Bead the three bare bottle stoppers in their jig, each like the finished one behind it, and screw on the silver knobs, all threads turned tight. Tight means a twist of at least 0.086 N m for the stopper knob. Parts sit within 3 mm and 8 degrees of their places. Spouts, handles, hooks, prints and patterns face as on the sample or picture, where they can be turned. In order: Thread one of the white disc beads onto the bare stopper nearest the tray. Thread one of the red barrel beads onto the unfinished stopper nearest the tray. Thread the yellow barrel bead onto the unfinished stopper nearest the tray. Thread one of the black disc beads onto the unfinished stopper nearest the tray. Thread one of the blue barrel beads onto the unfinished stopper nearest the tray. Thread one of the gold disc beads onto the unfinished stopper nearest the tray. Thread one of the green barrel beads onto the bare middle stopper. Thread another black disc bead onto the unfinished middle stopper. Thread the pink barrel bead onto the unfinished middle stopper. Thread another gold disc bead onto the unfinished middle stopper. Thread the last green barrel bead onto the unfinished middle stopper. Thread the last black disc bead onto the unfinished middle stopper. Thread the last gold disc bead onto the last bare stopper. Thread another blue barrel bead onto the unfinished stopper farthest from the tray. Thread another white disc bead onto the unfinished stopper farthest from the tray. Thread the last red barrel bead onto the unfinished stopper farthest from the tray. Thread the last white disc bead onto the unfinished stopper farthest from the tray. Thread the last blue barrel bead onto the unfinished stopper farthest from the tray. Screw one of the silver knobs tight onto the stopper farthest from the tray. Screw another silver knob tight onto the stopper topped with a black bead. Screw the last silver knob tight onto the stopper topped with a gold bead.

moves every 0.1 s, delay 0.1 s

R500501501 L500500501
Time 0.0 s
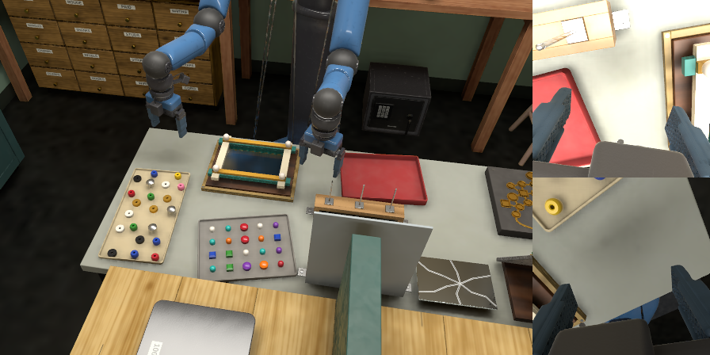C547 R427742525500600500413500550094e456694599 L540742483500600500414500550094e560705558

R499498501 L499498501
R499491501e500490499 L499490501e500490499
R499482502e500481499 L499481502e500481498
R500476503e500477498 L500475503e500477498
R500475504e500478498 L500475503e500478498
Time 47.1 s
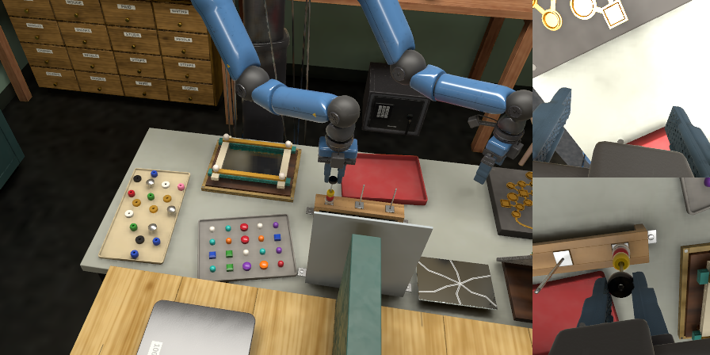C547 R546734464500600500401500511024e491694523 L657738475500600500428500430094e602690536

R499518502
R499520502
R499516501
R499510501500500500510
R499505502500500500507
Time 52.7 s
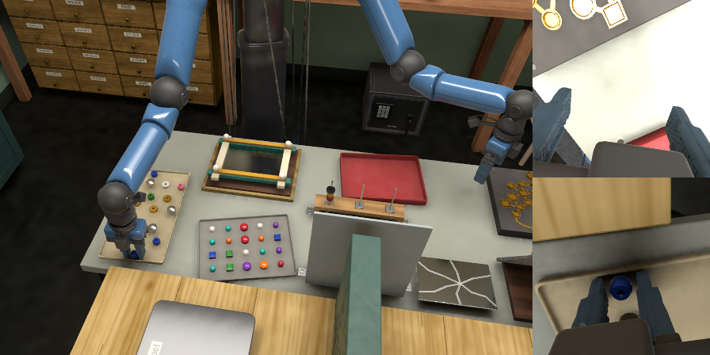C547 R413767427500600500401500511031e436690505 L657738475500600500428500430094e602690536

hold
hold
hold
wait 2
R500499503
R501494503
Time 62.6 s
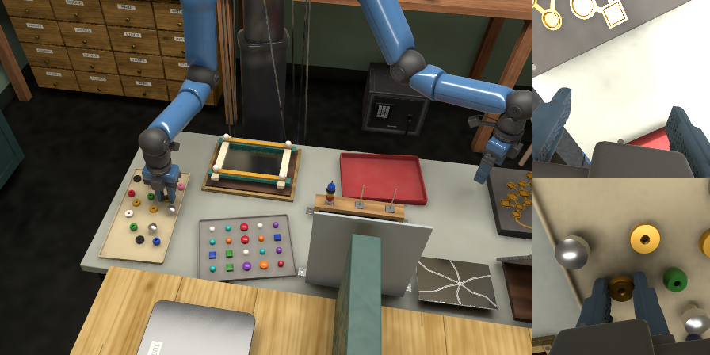C547 R428768476500600500401500517025e453711555 L657738475500600500428500430094e602690536

R502487501
R510477500
R520469499
R531468498
R540471497
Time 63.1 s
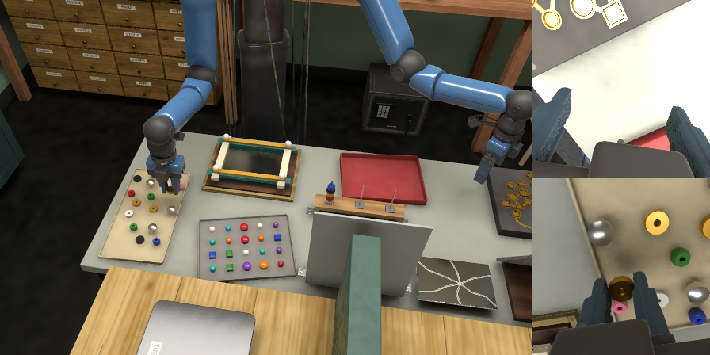C547 R434756476499600500401499517025e453711555 L657738475500600500428500430094e602690536

R546475496499500499500
R549479496498500499500
R550482496497500499500
R550485496495500499500
R551487496495500498500
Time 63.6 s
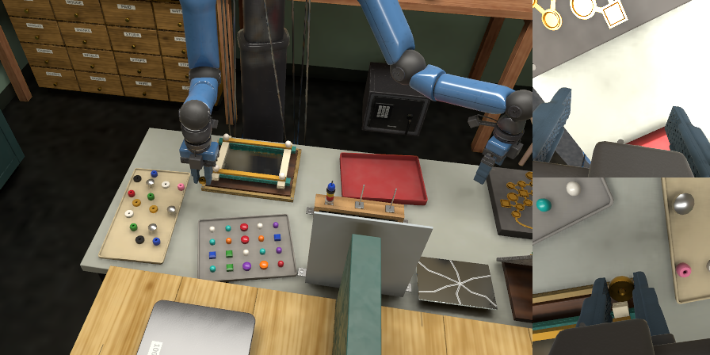C547 R460743473499600497401500517025e455711554 L657738475500600500428500430094e602690536

R552488496495500497500
R552489496496500497500
R552490495497499497500
R553492495499499497500
R553492495499500497500
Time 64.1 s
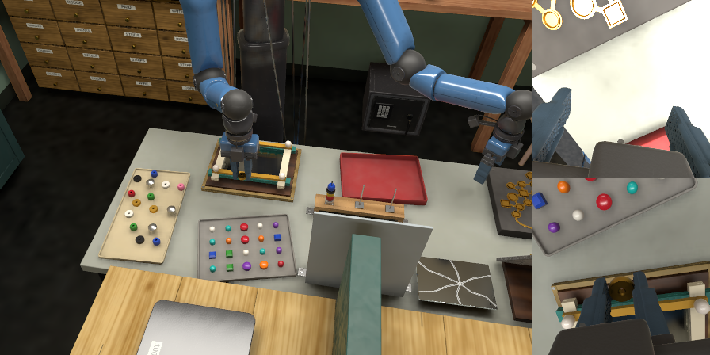C547 R488737470503599489401505516025e458710549 L657738475500600500428500430094e602690536

R553493495500500497500
R553494495
R553495496501500499500
R553495496502500500500
R553496496504500501500
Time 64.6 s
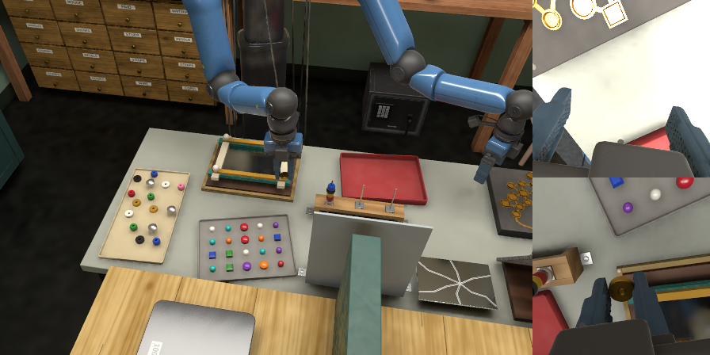C547 R517733467506599491402507517025e470707537 L657738475500600500428500430094e602690536

R551497496505500502500
R548498496505500503500
R543498496505500503500
R531499498503500502500
R518499500
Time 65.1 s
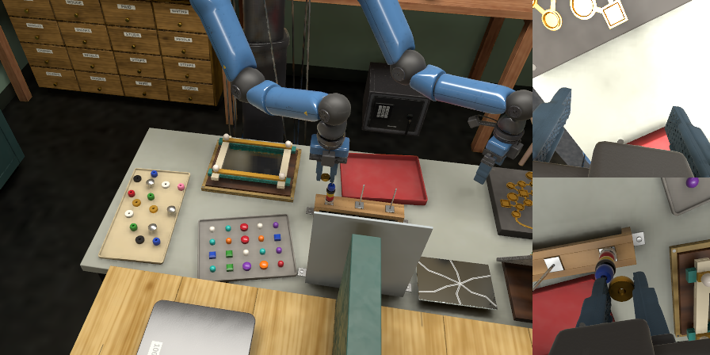C547 R543732464500600500401500517025e488696524 L657738475500600500428500430094e602690536

R507500501
hold
hold
hold
hold
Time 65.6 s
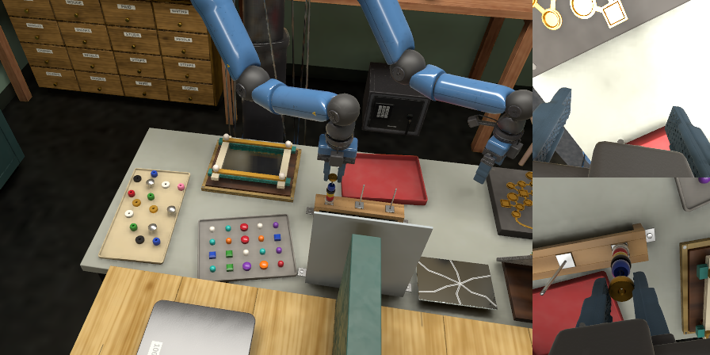C547 R546732464500600500401500517025e492694522 L657738475500600500428500430094e602690536

hold
R500502501
R500504501
R499505501
R499506502
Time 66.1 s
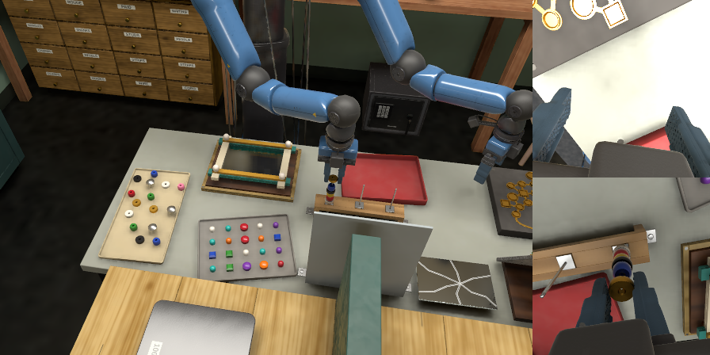C547 R546733463500600500401500517025e492694522 L657738475500600500428500430094e602690536

R499507502
R500508501
R500508501
R499507502500500500510
R499504502500500500506
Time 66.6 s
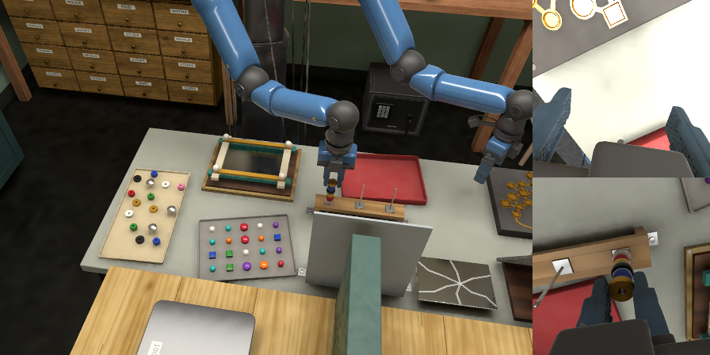C547 R546737463500600500401500517025e491694523 L657738475500600500428500430094e602690536

hold
hold
hold
hold
R500494501
R498488502
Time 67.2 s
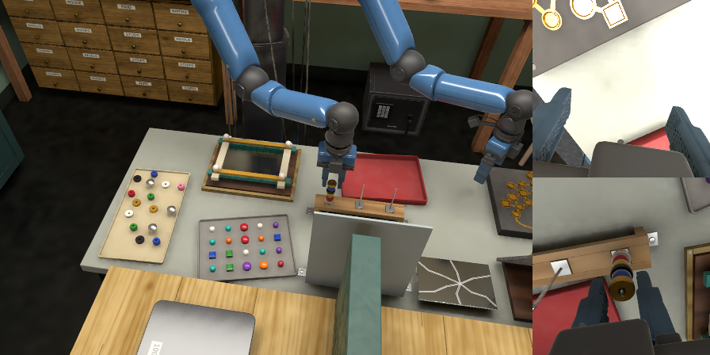C547 R546737463500600500401500517031e491694523 L657738475500600500428500430094e602690536

R491487503
R482490503
R468495505497500498500
R455500506494500495500
R448504507494500496500
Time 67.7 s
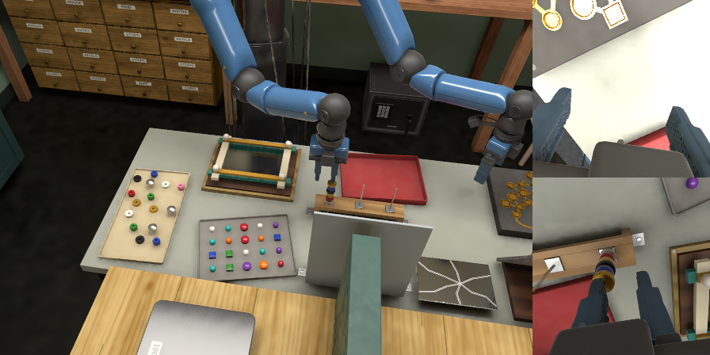C547 R539732464501600498401502517031e486698525 L657738475500600500428500430094e602690536

R446505507495500498500
R446506507497500499500
R446508507498500500500
R447509506
R447509506499500502500
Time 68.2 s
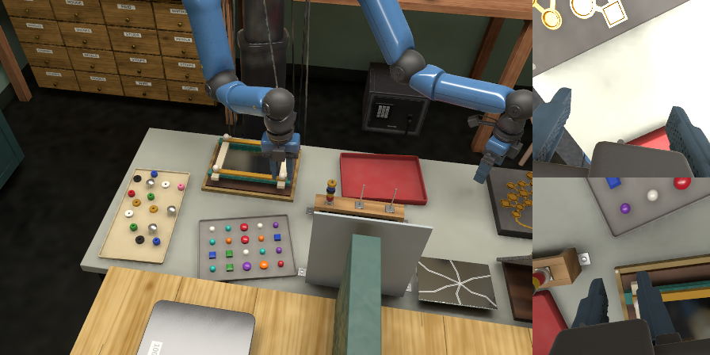C547 R509734467507599490402508516031e467707539 L657738475500600500428500430094e602690536

R447509507500500503500
R446510507501500503500
R447511507502500503500
R447511506503500503500
R447512506503500503500
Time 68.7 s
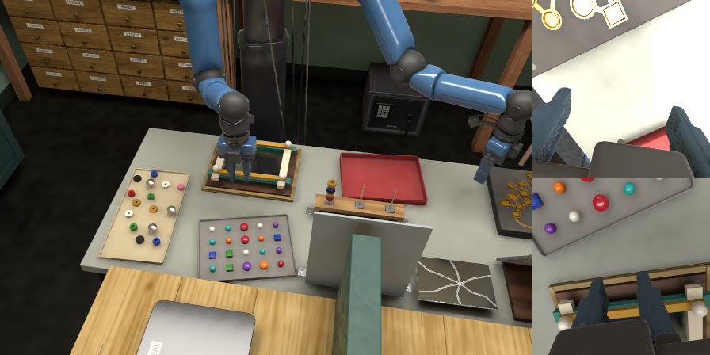C547 R481739470503600491401505516031e457710550 L657738475500600500428500430094e602690536

R447513506504500502500
R447513506504500502500
R447514506504501502500
R447516507503501501500
R447516506502500501500
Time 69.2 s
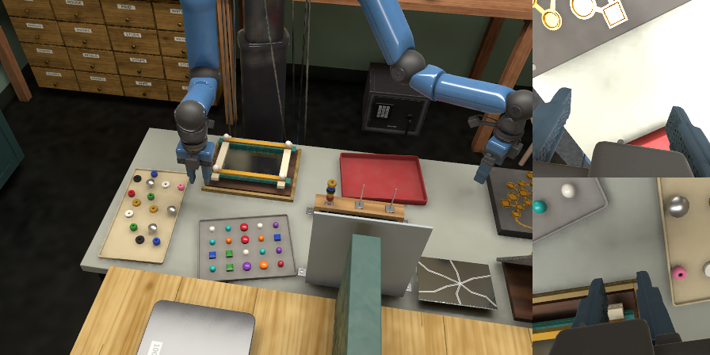C547 R452745473501600498401501517031e454711554 L657738475500600500428500430094e602690536

R448517506
R449519506
R453520506
R458519505
R469515503
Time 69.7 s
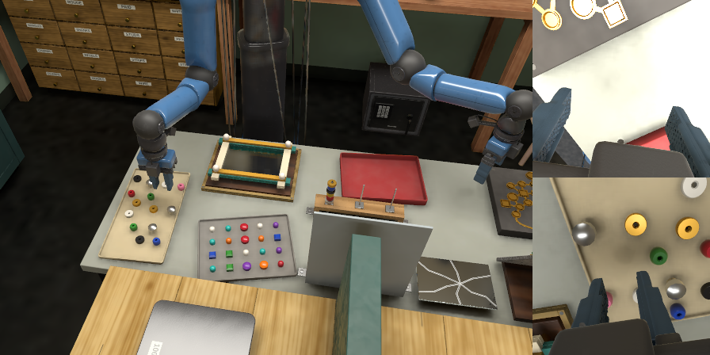C547 R425755477500600500401500517031e452711554 L657738475500600500428500430094e602690536

R481510501
R492505501
hold
R500500502500500500500
hold
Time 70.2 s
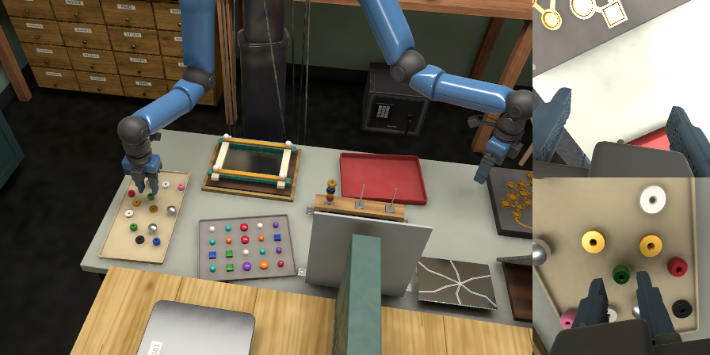C547 R415759477500600500401500517031e450710552 L657738475500600500428500430094e602690536

R499502501
R499506501
R500510501
R500514502
R500516502
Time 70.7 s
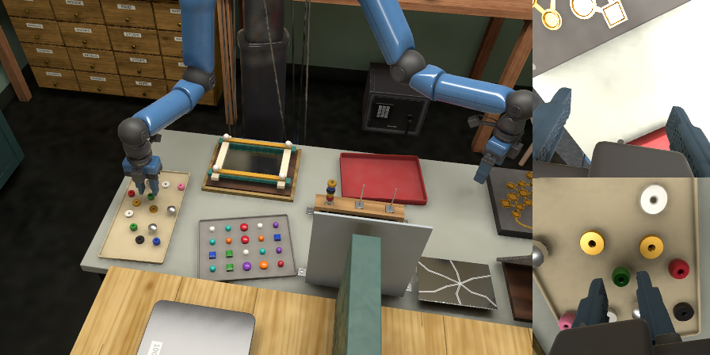C547 R415761477500600500401500517031e450710552 L657738475500600500428500430094e602690536

R500514501
R500510501
hold
R499502502
R499501501500500500482
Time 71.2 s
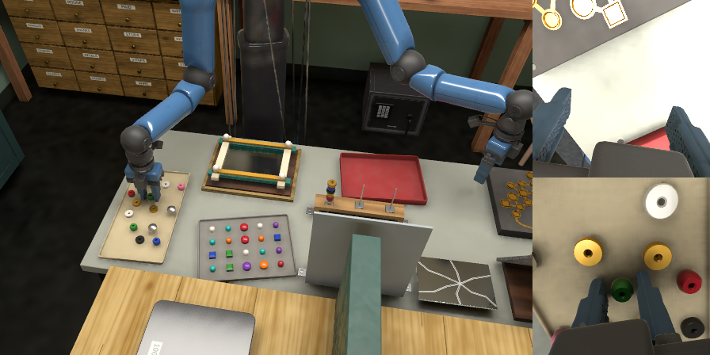C547 R416767477500600500401500517031e450711552 L657738475500600500428500430094e602690536

hold
hold
hold
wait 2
R500500502500500500491
R501495502
